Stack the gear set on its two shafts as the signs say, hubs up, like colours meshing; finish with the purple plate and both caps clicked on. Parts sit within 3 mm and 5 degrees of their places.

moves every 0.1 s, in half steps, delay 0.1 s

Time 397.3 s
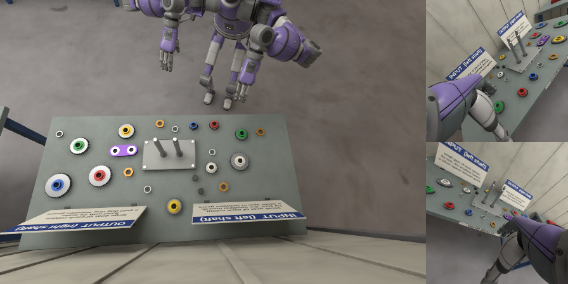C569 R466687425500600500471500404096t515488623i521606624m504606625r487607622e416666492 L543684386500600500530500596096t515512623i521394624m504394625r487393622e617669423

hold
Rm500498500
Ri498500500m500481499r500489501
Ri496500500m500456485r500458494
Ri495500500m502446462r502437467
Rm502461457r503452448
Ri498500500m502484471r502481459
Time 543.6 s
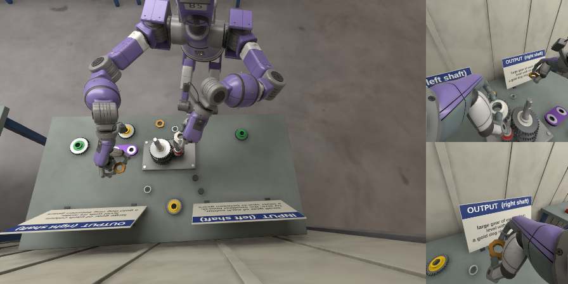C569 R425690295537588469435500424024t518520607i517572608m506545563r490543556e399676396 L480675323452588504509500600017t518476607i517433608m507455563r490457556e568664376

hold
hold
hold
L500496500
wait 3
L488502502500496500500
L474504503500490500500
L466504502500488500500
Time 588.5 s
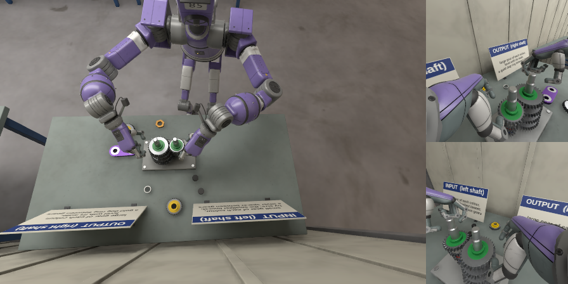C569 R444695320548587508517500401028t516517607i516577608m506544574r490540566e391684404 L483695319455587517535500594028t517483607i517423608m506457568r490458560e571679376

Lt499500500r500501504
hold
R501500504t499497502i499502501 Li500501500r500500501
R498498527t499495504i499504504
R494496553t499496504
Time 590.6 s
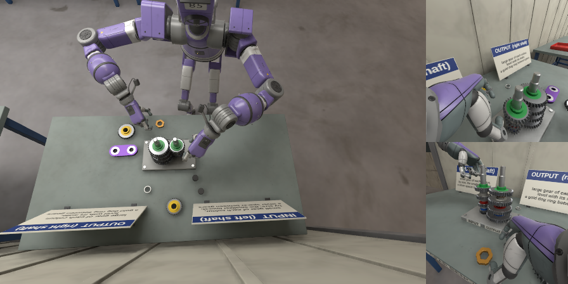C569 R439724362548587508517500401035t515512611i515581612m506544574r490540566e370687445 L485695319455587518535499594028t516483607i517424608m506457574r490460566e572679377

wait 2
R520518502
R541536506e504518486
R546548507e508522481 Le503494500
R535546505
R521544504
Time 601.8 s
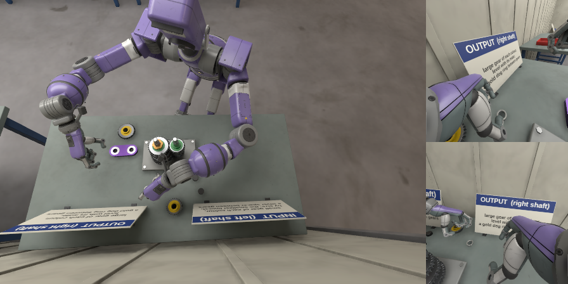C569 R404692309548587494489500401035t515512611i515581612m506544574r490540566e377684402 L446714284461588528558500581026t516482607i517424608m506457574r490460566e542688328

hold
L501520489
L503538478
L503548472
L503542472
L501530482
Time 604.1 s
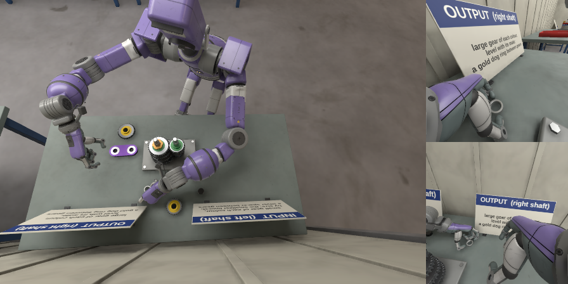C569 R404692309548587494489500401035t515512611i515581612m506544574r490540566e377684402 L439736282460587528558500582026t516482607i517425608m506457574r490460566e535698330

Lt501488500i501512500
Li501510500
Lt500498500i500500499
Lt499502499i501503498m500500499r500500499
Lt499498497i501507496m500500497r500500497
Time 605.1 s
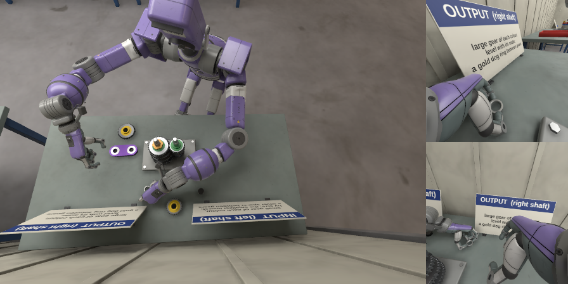C569 R404692309548587494489500401035t515512611i515581612m506544574r490540566e377684402 L439736282460587528558500582015t518475606i518433608m506456569r490459561e535698330

Lm500500497
L500500500m500500497r500499497
L500488500
L501470502m500499498e506480495
L505448503t499495498i501509497m500499498r500499499e512472493
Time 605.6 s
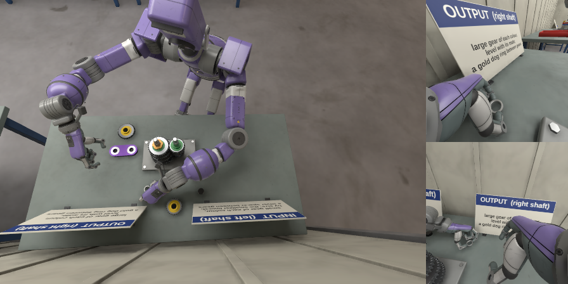C569 R404692309548587494489500401035t515512611i515581612m506544574r490540566e377684402 L439735282461587528558500582015t518475607i517434608m506456565r490459557e535697330

L509432508t499498498i501506497e517468492
L517420518500498500500r499499499e528466493
L524408524e539460494
L535402531500496500500t500497499i501507498
L539398536500496500500t500496498i501508497
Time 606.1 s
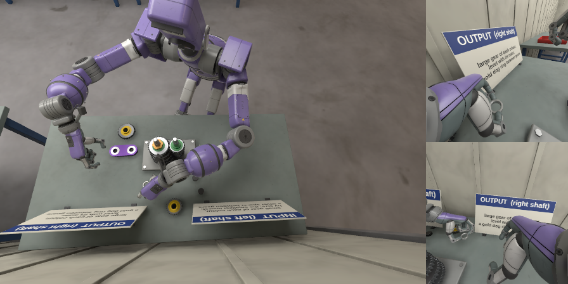C569 R404692309548587494489500401035t515512611i515581612m506544574r490540566e377684402 L443716286460588527556500583015t517475606i517433608m506455563r489457556e543688328

L542396540500496500500t500495498i502509497
L542398543500496500500t500493497i502510496
L546404545502494499500i502511495e546456507
L553408550503494500500t500491496i502512494e545454508
L559426558503494500500i502512495e555464515
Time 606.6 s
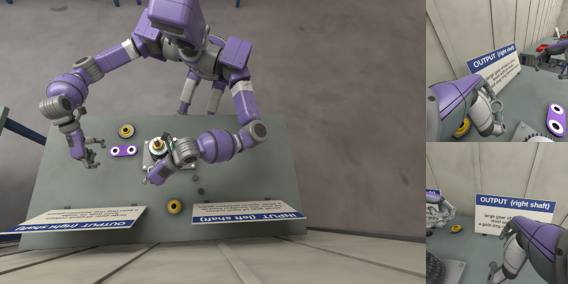C569 R404692309548587494489500401035t515512611i515581612m506544574r490540566e377684402 L455690297458588525552501586015t518475607i518434608m506455563r489457556e555677330

L566442563500496500500e559474519
L572460568500496500500e570484526
L573478569502496499500e571490531
L567494564e565494533
L554500554502498499500e555500530
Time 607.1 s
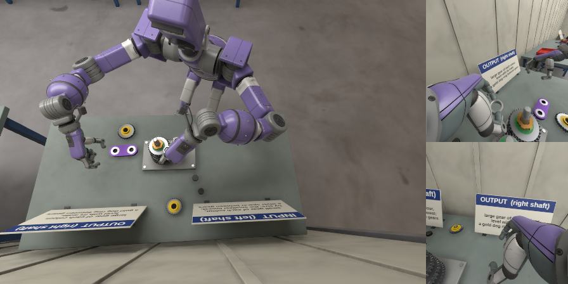C569 R404692309548587494489500401035t515512611i515581612m506544574r490540566e377684402 L472679314457588522548501588015t518475607i518434609m506455563r489457556e572673337

L536504535e539500523
L521502519
L509500508t500493497i501511495
Lt500497498i501508496
L501502502t500498498i501506497
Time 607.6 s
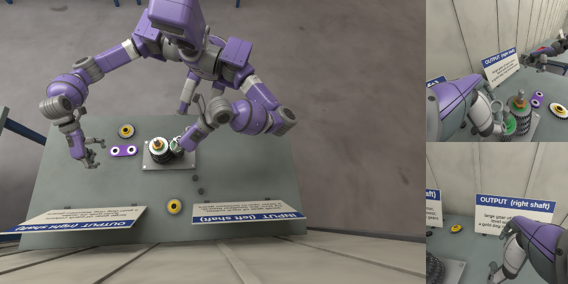C569 R404692309548587494489500401035t515512611i515581612m506544574r490540566e377684402 L479679320457588522547500588015t518475607i518434608m506455563r489457556e578673340

hold
hold
Lt499498499
hold
hold
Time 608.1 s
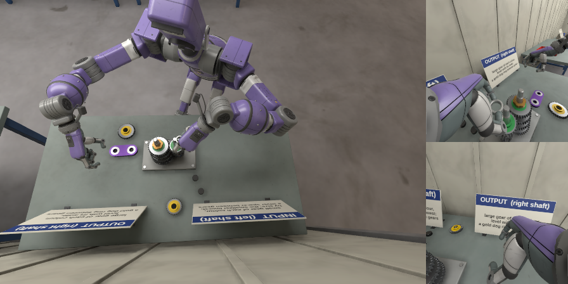C569 R404692309548587494489500401035t515512611i515581612m506544574r490540566e377684402 L479679321457588523547500588015t518475607i518433608m506455563r489457556e578673340

hold
L489502506
L479504512
L473504514
L475504510
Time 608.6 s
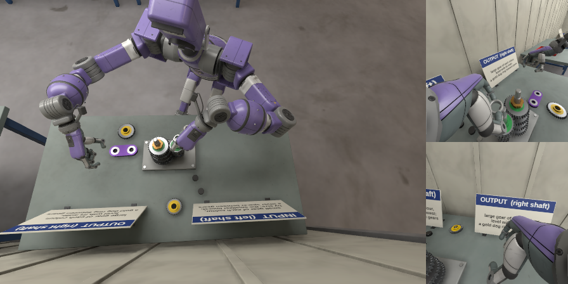C569 R404692309548587494489500401035t515512611i515581612m506544574r490540566e377684402 L476680322457588523547500588015t518475607i518433608m506455563r489457556e576673339

L485514507
L494524502
L500528500
L500528500
L500528500
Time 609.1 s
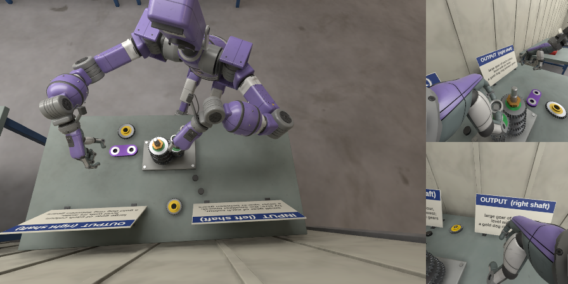C569 R404692309548587494489500401035t515512611i515581612m506544574r490540566e377684402 L473685323457588523547500588015t518475607i518433608m506455563r489457556e575675338

L500528500
L501530502
L500530500
L500540500
L500550500t500497498i500507497
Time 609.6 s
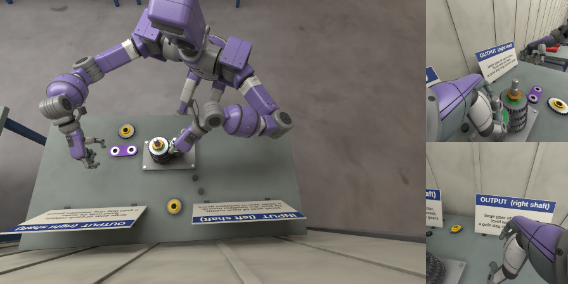C569 R404692309548587494489500401035t515512611i515581612m506544574r490540566e377684402 L473693323457588523547500588015t518475607i518433608m506455563r489457556e577679339

L501536502i500506498
L500514500
Li501507497
L500500500t499498499
Li501505498
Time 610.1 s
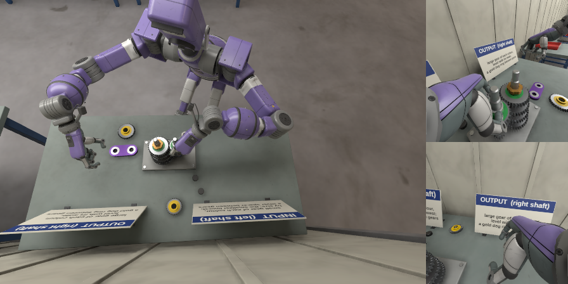C569 R404692309548587494489500401035t515512611i515581612m506544574r490540566e377684402 L473698323457588523547500588015t518475607i517433608m506455563r489457556e577681340

Lt500499500i500502500
L502498499t500501500i500499500
Lt500502500i500499500
L503496498t500502500i500498500
L518482491t500503500i500498500e515486509
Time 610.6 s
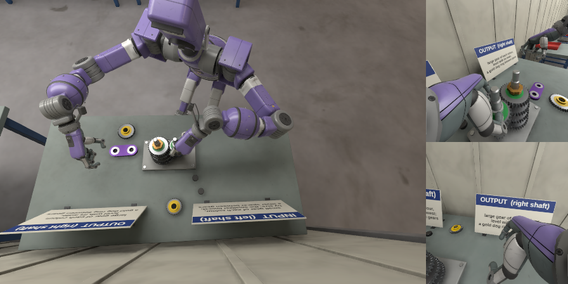C569 R404692309548587494489500401035t515512611i515581612m506544574r490540566e377684402 L474698323457588523547500588018t518477607i517431608m506455563r489457556e578681340

L538468480t499505500i499494500m500500502r500501502e528478519
L553470470i499493499m500501506r500501505
L556482471t498503499m500500506r501501505
L539494479m500500506r501501506
Lm500500505r500501505
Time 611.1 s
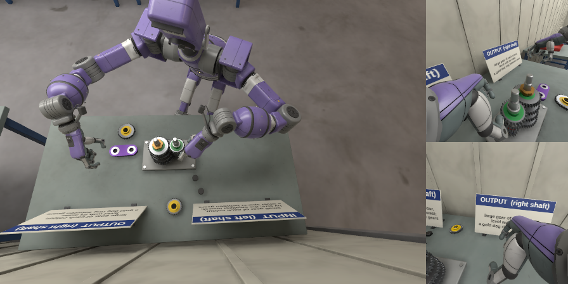C569 R404692309548587494489500401035t515512611i515581612m506544574r490540566e377684402 L484692318457587523547500588027t517482607i516424608m506456569r490459561e585678345

Lm500501504r500501504
hold
L500500500m500500501
hold
L498506488499494498500t500501500m500500501
L496516470499484496500
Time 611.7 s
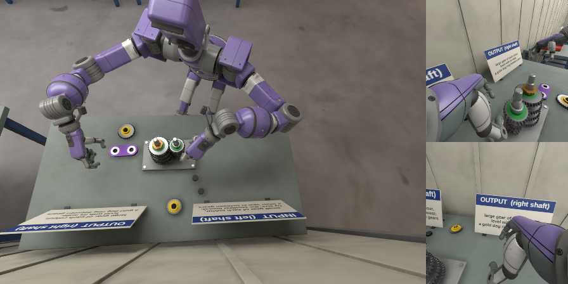C569 R404692309548587494489500401035t515512611i515581612m506544574r490540566e377684402 L485692317457588523547500588027t516482606i516424607m506457574r490460566e586677346

L494530448499476493500
L492538432500470490500
L491542425500466490500
L491542425498464488500
L491544425498464488500e458508472
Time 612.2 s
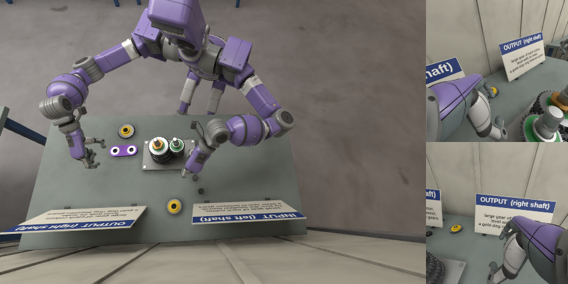C569 R404692309548587494489500401035t515512611i515581612m506544574r490540566e377684402 L483702299460591511521497598027t516483606i516424607m506457574r490460566e577681340

L490542423497466490500e449506472
L489542422497464490500e443508471
L490542423497464490500e442510472
L490542423498464488500
L490542423498464488500
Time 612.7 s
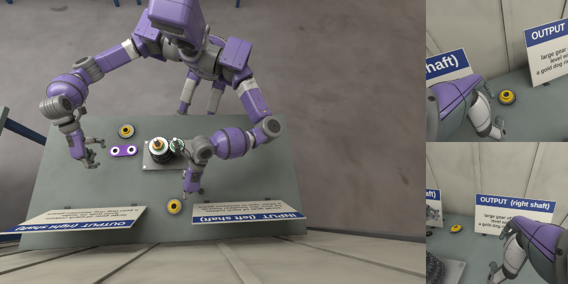C569 R404692309548587494489500401035t515512611i515581612m506544574r490540566e377684402 L481712282466594500494498600027t516483606i516424607m506457574r490460566e567682334

L489538429497466490500
L493534439497472490500
L493524457497480493500
L495512478
hold
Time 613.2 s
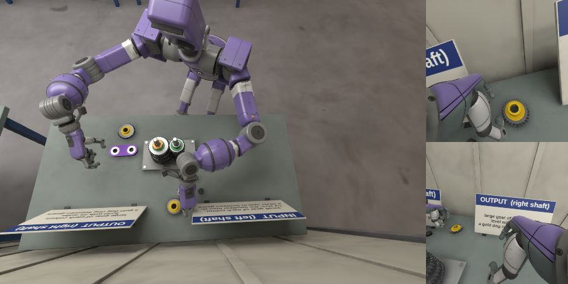C569 R404692309548587494489500401035t515512611i515581612m506544574r490540566e377684402 L480720266475597492470500595027t516483606i516424607m506457574r490460566e552685329

L502500499
L500500500500500500500
hold
hold
hold
L481518495
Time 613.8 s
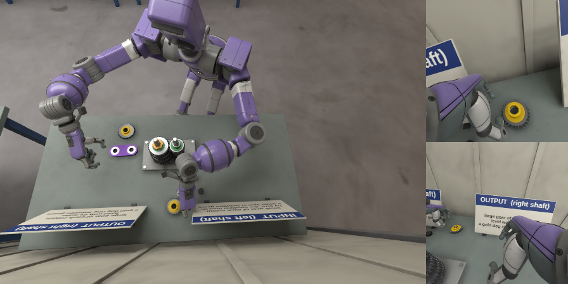C569 R404692309548587494489500401035t515512611i515581612m506544574r490540566e377684402 L480720266475597492470500595027t516483606i516424607m506457574r490460566e551685329

L460536488
L454550488e452516495
L464548490e462514497
L481542495e477514500
L493534498501500502500
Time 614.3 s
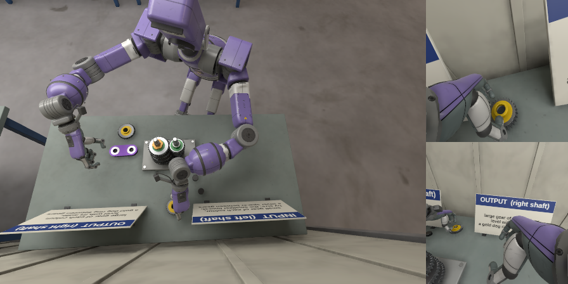C569 R404692309548587494489500401035t515512611i515581612m506544574r490540566e377684402 L472729264476597492470500595027t516483606i516424607m506457574r490460566e543688328

L500520500
hold
hold
Lt500498500i500503500
Lt501492500i501508500
Lt501488500i501512500
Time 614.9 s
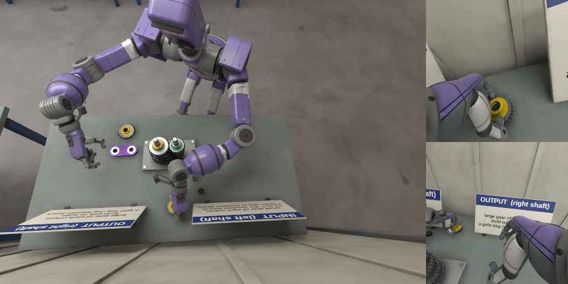C569 R404692309548587494489500401035t515512611i515581612m506544574r490540566e377684402 L471733263475596493470499595025t516482606i516425607m506457574r490460566e542690329

Li501510500
Lt500497501i500500499
Lt500501499i501504498m500500498r500500499
Lt500496497i502509495m500500497r500500497
Lt500492497i502513495m500500497
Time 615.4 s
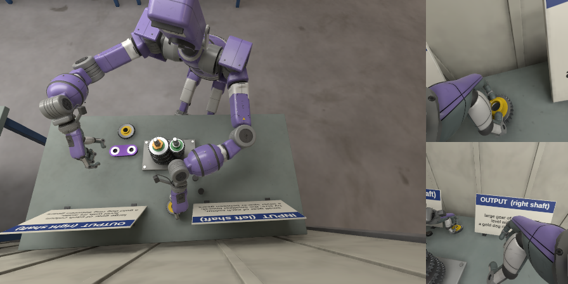C569 R404692309548587494489500401035t515512611i515581612m506544574r490540566e377684402 L471733263475596493470499595017t517476606i517431607m506457573r490460565e542690329

Lm500500497r500500497
Lt500488496i502515494m500500497r500500497
L500504500m500500497
Lm500500497r500500497
Lm500500497
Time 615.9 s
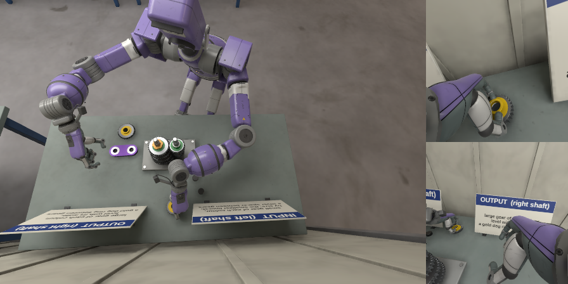C569 R404692309548587494489500401035t515512611i515581612m506544574r490540566e377684402 L471733263475596493470500595016t518476606i517432608m506457569r490460561e542690329

L500502500m500500497r500499497
L500490500
L501476502m500499498
L501454504t499490496i502513494m500499498r500499499
L502442509500504500500t500489496i503514494
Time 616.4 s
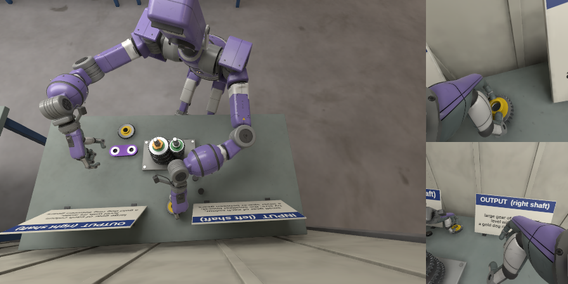C569 R404692308548587494489500401035t515512611i515581612m506544574r490540566e377684402 L471731263475597493470499595016t518476607i517432608m506456565r490459557e542689329

L504430517500510500500t500488495i503514493m500499499r500499499
L505424529500516500500r500499499e526464497
L507420543500522500500e540464502
L509414557500528500500e544464503
L510410564500534500500e543466506
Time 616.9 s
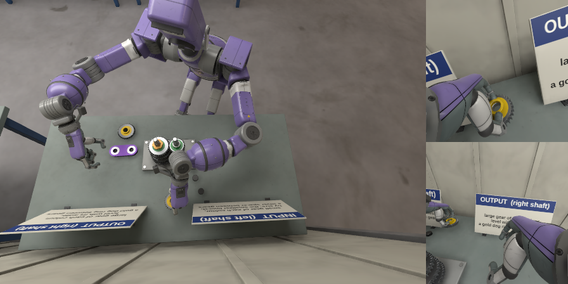C569 R404692308548587494489500401035t515512611i515581612m506544574r490540566e377684402 L472715269474597495480500598017t517476607i518432608m506455563r490457555e547682328

L512406570500536500500e546464509
L511406571500538500500e542464510
L512408572500538500500e533462509
L512408570502538499500
L511414568502538499500
